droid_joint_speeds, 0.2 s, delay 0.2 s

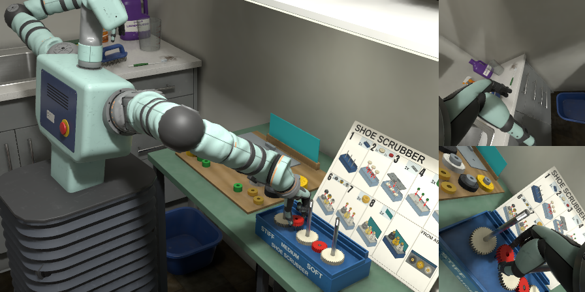R joints 93 131 -120 118 88 -23 15, 329 -547 94, 0 -7 -100, 100 -3 0, 18, tips 13 18 104, 13 59 105, 5 38 53. L joints 109 120 -76 126 119 -110 103, 381 450 343, 0 0 -100, -76 -64 0, 81, tips 13 10 103, 18 -89 104, 3 -90 105. Torso joints 219. Base. Camera -543 -1285 862, 57 69 -45, 78 -63 2

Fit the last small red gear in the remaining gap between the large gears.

[0.00, 0.00, -0.01, 0.00, -0.02, 0.01, 0.01, 0.97, 0.000, 0.000, 0.000, 0.000, 0.000, 0.000, 0.000, 0.000, 0.000, 0.00, 0.00, 0.00, 0.00, 0.00, 0.00, 0.00, 0.00, 0.000, 0.000, 0.000, 0.000, 0.000, 0.000, 0.000, 0.000, 0.000, 0.000, 0.000, 0.000, 0.00]
